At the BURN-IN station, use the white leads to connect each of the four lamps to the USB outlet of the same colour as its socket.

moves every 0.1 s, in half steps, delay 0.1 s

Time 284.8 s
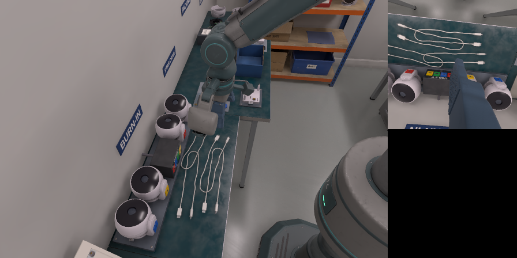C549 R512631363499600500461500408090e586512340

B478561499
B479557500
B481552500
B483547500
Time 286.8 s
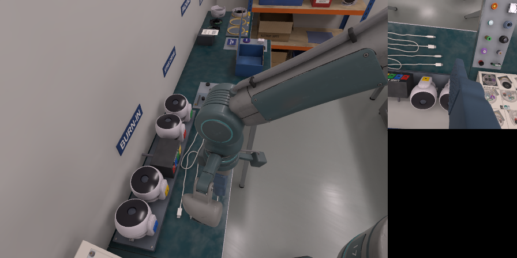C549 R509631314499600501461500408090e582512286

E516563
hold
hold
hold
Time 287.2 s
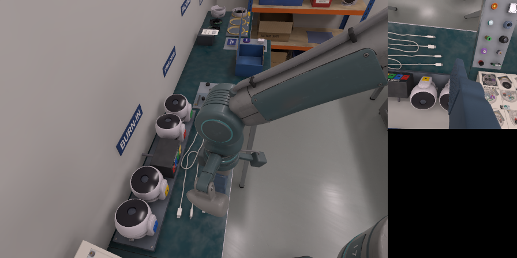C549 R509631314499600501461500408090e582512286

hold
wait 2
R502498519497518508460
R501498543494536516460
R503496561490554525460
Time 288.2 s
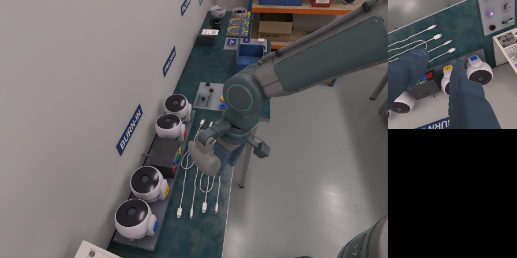C549 R509631330475597498422479441034e589511292

R498494567490582531500
R502494568492582529500
R503494565493582529500
R503494564496580528500
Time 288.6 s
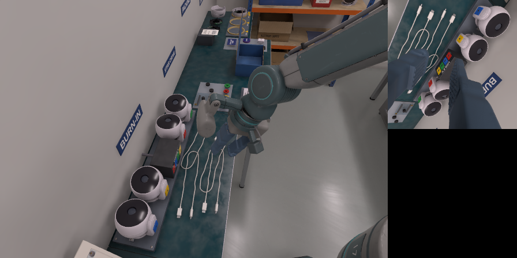C549 R508630345456589511410456498034e594510295

R505496562496578527500
R503496558496574528500
R503496558496572533500
R504496557495570537500
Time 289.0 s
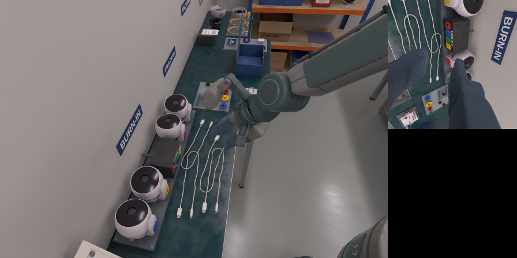C549 R509629359451580535436440548034e593510296

R506496556496568541500
R506496562498570544500
R508494569501576544500
R509494573502580547500
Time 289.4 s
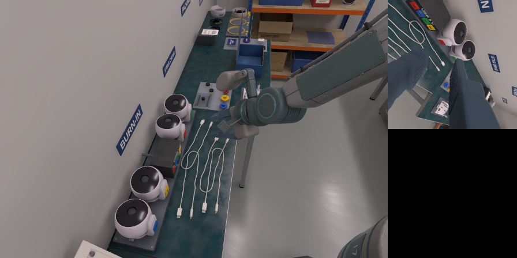C549 R510628373453567558490431571034e589513299

R509494574506582547500
R511492574513580546500
R511492573515580545500
R513494573517580547500
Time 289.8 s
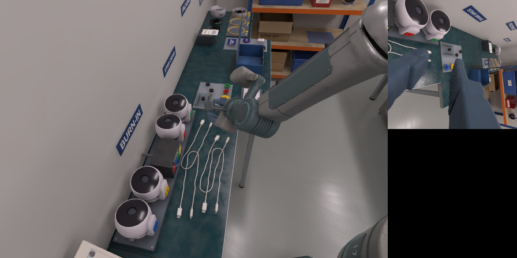C549 R512627390475551582554437555034e577520303

R513494573520578547500
R513494572522576547500
R513494573524574548500
R512494570523568545500
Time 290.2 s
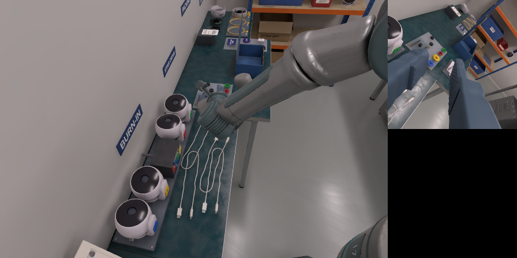C549 R515626407513537592592461503034e563535311

R509496564520560542500
R509496551517544534500
R508496537513528524500
R506494519508514513500
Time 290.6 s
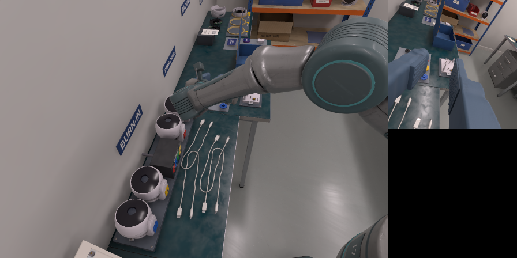C549 R517626421542533584590493457034e555552320

hold
hold
R498496497500500500500
hold
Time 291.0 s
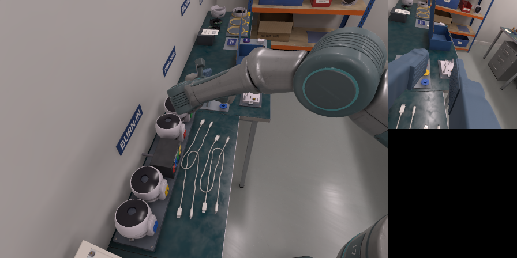C549 R518626424546533583587500451034e554556322

hold
R502496496
hold
hold
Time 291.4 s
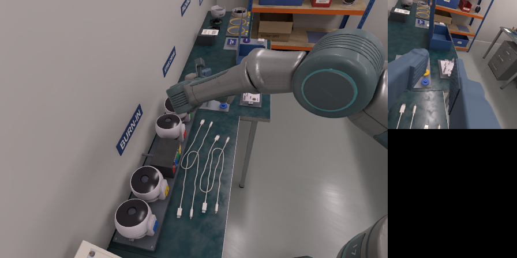C549 R518626424546533582587500451034e554556322

R501502497
R501510497e497522502
R501518497e497532502
R502526496e497538502
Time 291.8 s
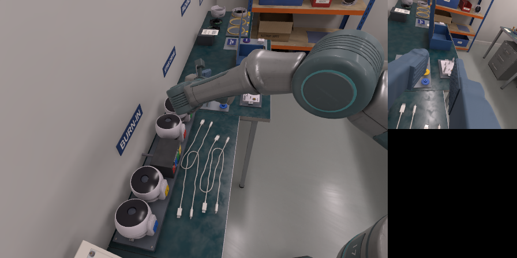C549 R518627424546533582587500451034e554557323

R503532496e497542502
R503540496e495550503
R501546497e495554503
R501542497e495552503
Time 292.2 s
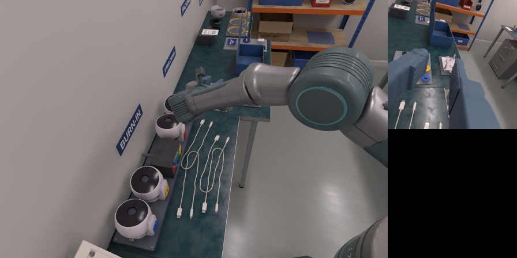C549 R518635424546533582587500451034e554565323

R503536496e497548502
R503536496e497548502
R503538496e497550502
R501538497e497550502
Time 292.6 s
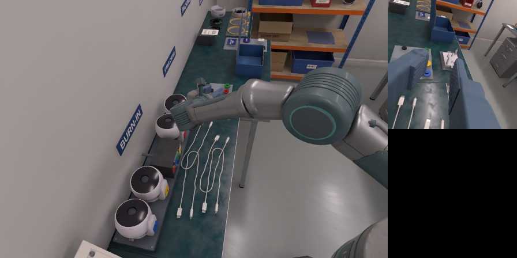C549 R518645424546533582587500451034e554574323

R501536497e497548502
R501536497e497548502
R503536496e497548502
R502540496e497550502
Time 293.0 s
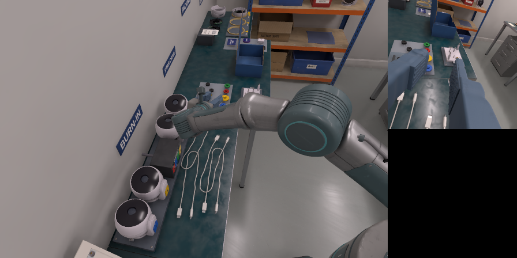C549 R518654424546533582587500451034e554583323

R501538497e497550502
R501536497e497548502
R501534497e497546502
R503534496e497546502
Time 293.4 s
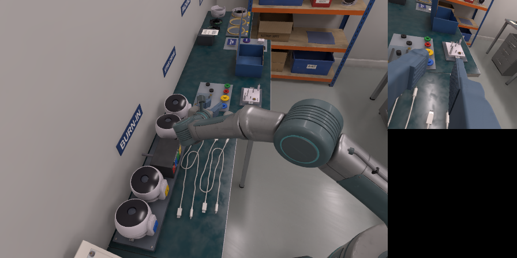C549 R518663424546533582587500451034e554592323

R503538496e497548502
R501538497e497548502
R501534497e497546502
R501532497e498546501
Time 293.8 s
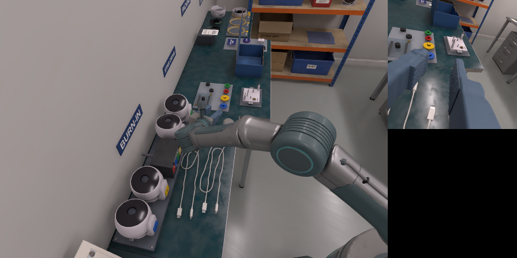C549 R518672424546533582587500451034e554601323

R503536496e498548501
R501540497e497550502
R501538497e497548502
R501536497e497548502
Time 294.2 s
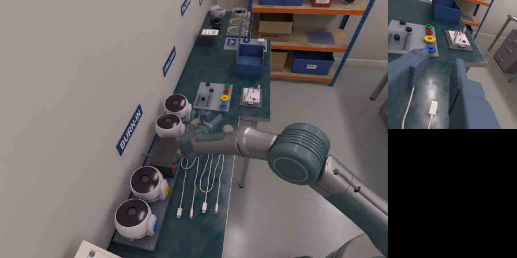C549 R518680424546533582587500451034e554610323

R503538496e497550502
R502540499e497550502
R502538499e497548502
R501534497e498546501
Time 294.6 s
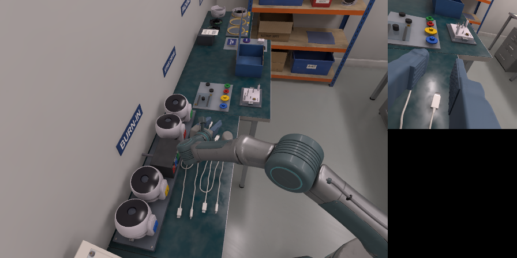C549 R518689424546533582587500451034e554619323

R503538496e498548501
R503538496e497548502
R501534497e498546501
R501524497e500542500
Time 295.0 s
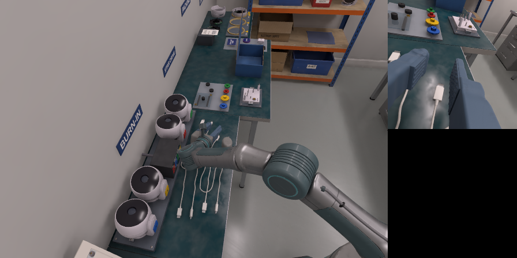C549 R518698424546533582587500451034e554628323

R501516497e500532500
R501508497
hold
hold
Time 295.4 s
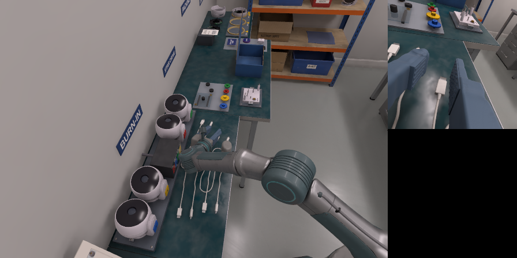C549 R518703424546533582587500451034e554633322

hold
hold
R508518502500502500489
R514536504
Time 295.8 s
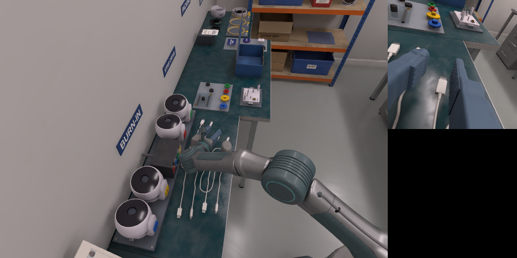C549 R518703424546533582587500451034e554633322

R511542503502502499500
R506536499
R502524496500500500500
R502514496
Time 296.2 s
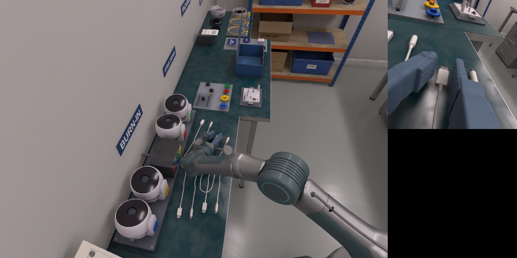C549 R520712425548532582586500450023e552639325

R501506497
R501508497
hold
hold
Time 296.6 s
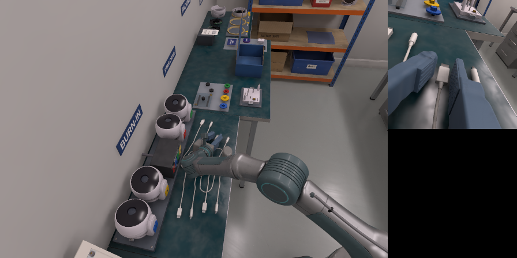C549 R520713425548532582586500450023e552640325

hold
R501506497
R501504497498500501477
R501502497
hold
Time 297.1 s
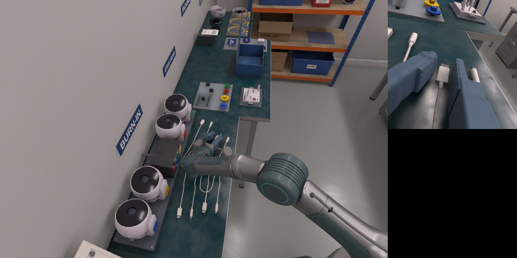C549 R520713425548532582586500450023e552640325

hold
hold
hold
hold
hold
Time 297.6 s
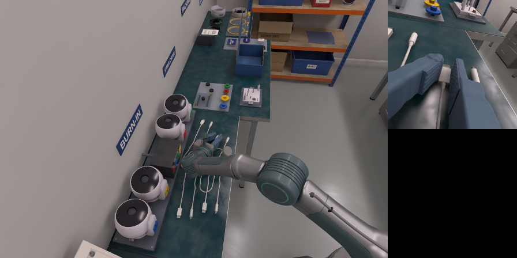C549 R520713425548532582586500450014e552640325

R501478497499500503500
R499452498498496504500
R496428498480476505500
R492424495458452504500
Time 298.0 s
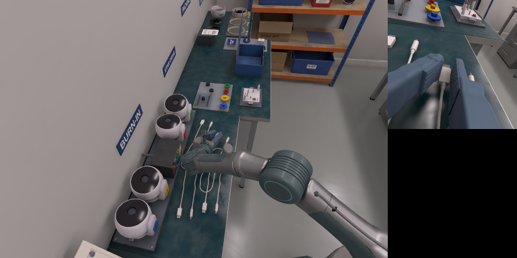C549 R519707425544535583588500453014e554636324

R486430487454438504500
R474448477458432506500
R461470468466426505500
R455486459474424507500
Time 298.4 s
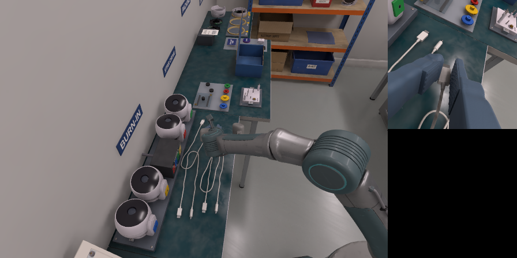C549 R515694422504561579600494499014e571609317

R454494455484426510500
R456496455493428511500
R457498456499432515500
R457496456504436518500
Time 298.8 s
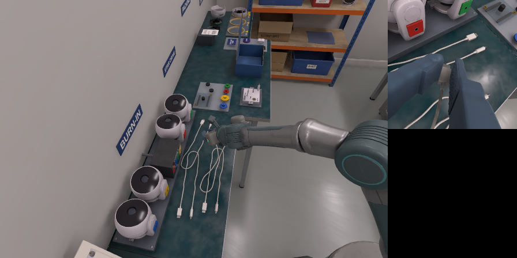C549 R505693412461567563585502552014e584599314

R460498454509440520500
R462498454513444522500
R459500458517450523500
R456504459519454526500
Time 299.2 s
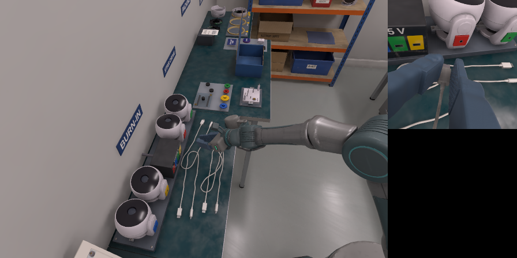C549 R496693403428555543555506583014e589598317

R456512471521462527500
R460522483518470524500
R468526492513480516500
R479524496505490507500
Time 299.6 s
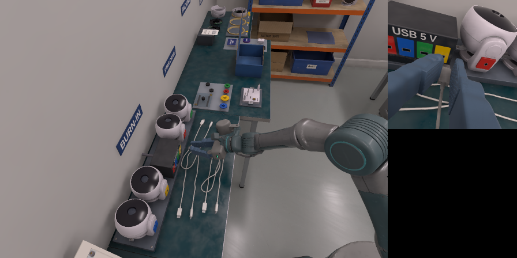C549 R487696398411536528530501595014e586605325

R489512498
hold
hold
hold
hold
